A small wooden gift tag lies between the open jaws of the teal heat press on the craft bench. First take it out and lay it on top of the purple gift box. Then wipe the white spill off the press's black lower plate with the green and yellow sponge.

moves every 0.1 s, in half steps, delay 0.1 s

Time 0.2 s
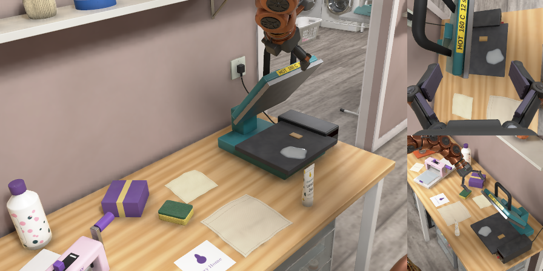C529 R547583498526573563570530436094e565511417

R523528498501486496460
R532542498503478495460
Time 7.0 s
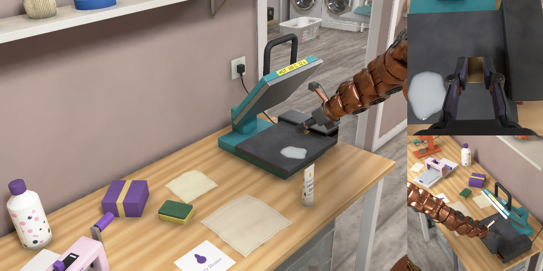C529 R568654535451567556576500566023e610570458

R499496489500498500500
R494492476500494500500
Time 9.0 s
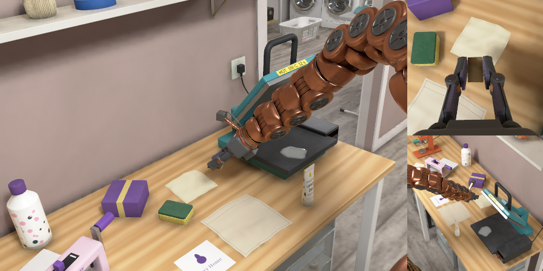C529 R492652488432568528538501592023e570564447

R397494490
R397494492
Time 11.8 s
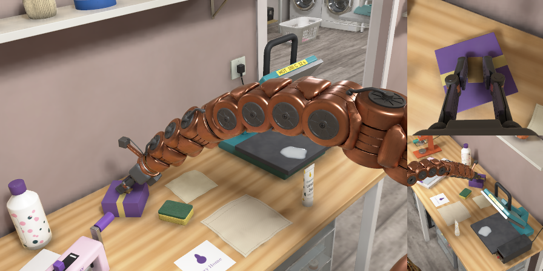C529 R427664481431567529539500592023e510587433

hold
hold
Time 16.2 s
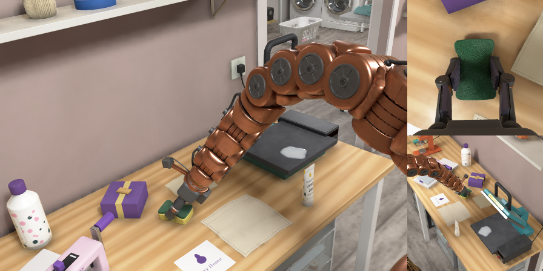C529 R464675465446581523540500592043e528575431

R500482500
R507470496500500500497
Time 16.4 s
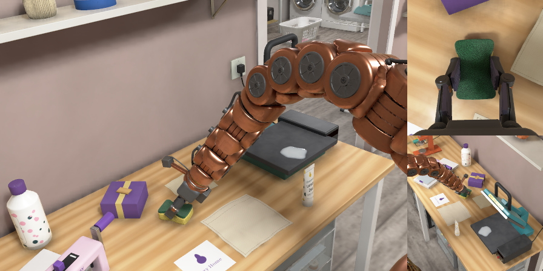C529 R464673465446581523540500592043e528574431

R513462491500498500496
R512466493500500500509
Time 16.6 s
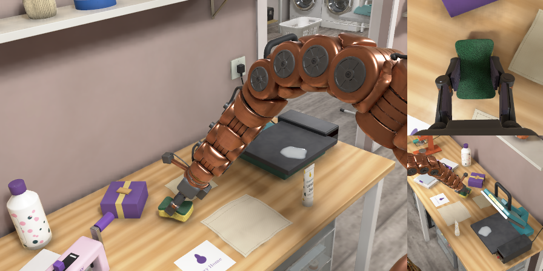C529 R465670465446581523540500592042e529571431

R507476496
R504488499
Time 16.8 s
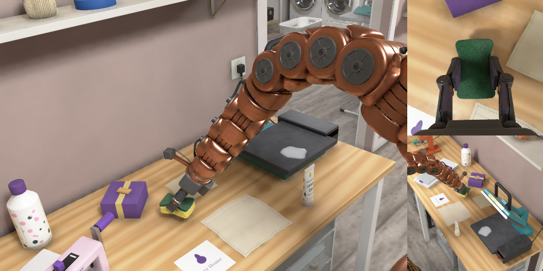C529 R466667464446581524540500592043e531568431

hold
hold
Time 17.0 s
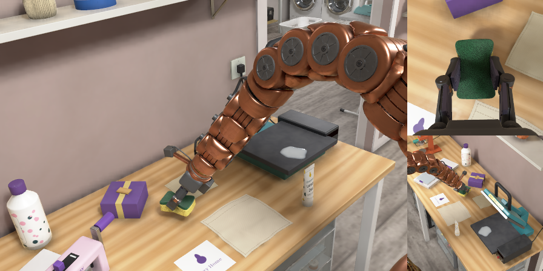C529 R467665464446581524540500592042e532566431

R501500498
hold
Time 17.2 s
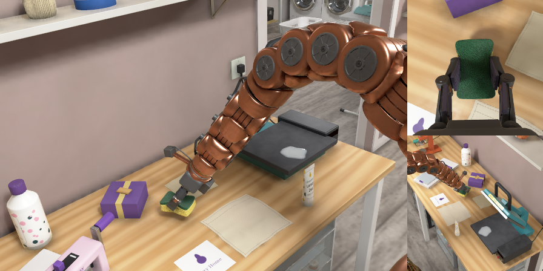C529 R467666464446581524540500592042e532566431

hold
hold
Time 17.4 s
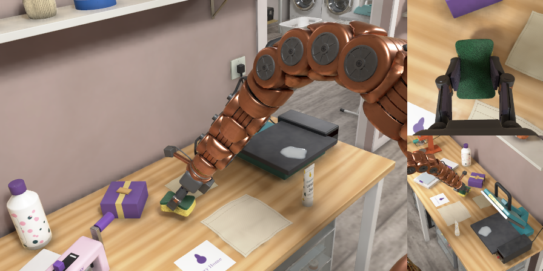C529 R467666464446581524540500592042e532566431

R508492500
R521484499
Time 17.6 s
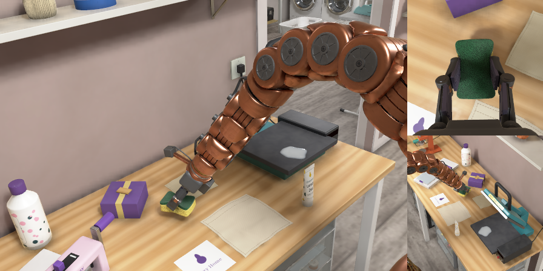C529 R467665464446581523540500592042e532566431

R540472504
R559466513500502500500
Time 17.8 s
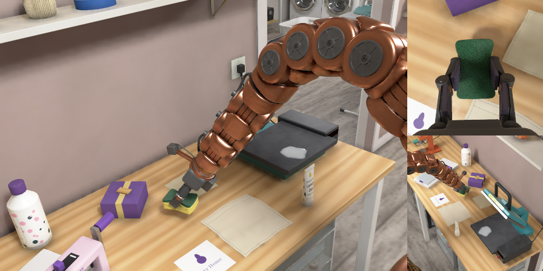C529 R470663464446581524540500592042e534564432

R578464527500506500500
R588470535501512498500
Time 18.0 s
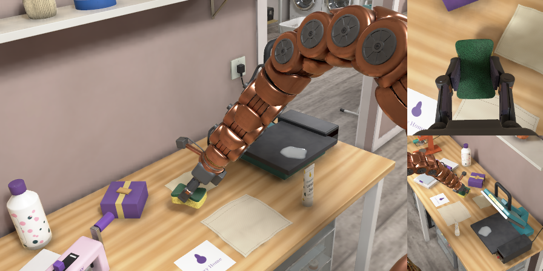C529 R477659466446580525541500591042e541561434

R595478541499516498500
R594482543498516499500
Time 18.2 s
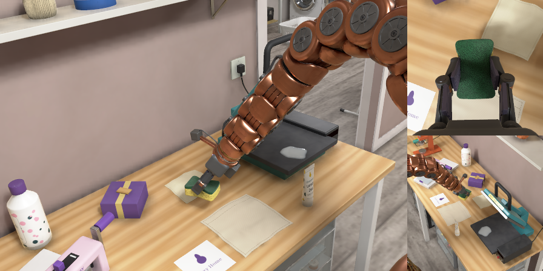C529 R487656469447581527546500589042e550558436

R596490544498518499500
R596492544501520498500
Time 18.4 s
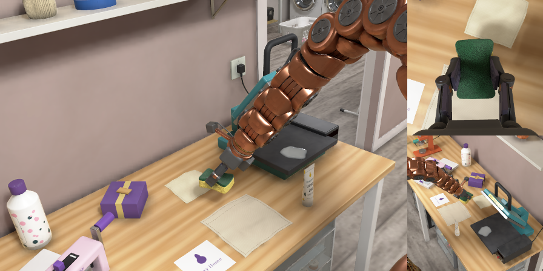C529 R497655474449581530551501586042e560556439

R597490546501520498500
R597490546501520498500
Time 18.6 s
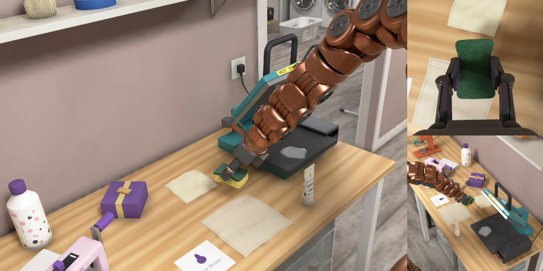C529 R507654478451581534557500582042e569556441

R597494546499520498500
R597496546499520498500
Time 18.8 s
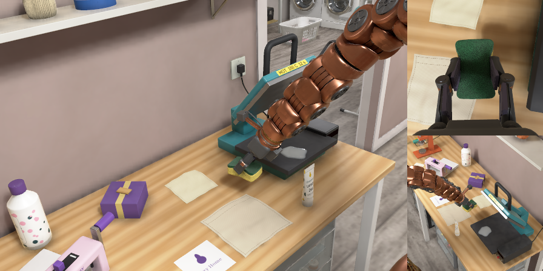C529 R517653483454580537563500578042e578555443

R597496548500518500500
R594494550500518500500
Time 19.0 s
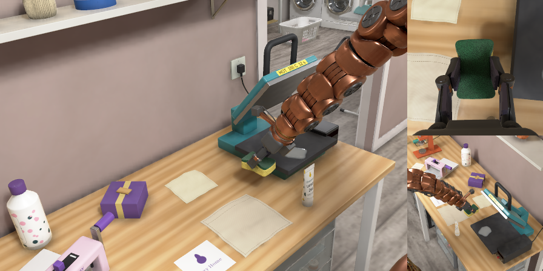C529 R528652488457581540568500573042e586554444

R590492552501516498500
R583492553501512498500
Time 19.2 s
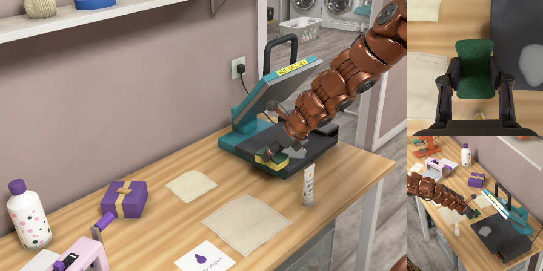C529 R538651493459581543573500568042e594554445

R570498549
R551504540498502499500
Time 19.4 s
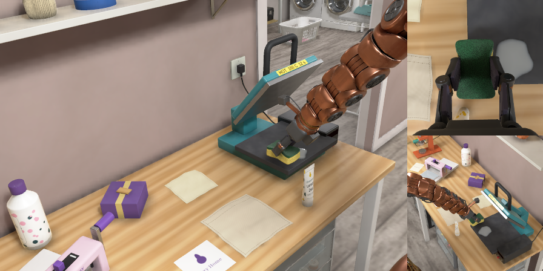C529 R547651499461581545575500566042e598552446

R534512528
R518514517
